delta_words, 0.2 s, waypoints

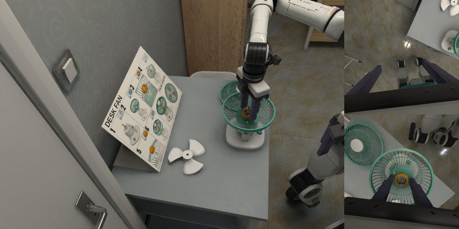R 182 778 641, 0 100 0, 32 0 -95, 54. L 316 600 287, 0 100 0, -33 0 94, 128. Base. Camera 926, -9 76 64, 99 12 0

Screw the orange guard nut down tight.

R down 1 ccw 13 L right 0 B500500500
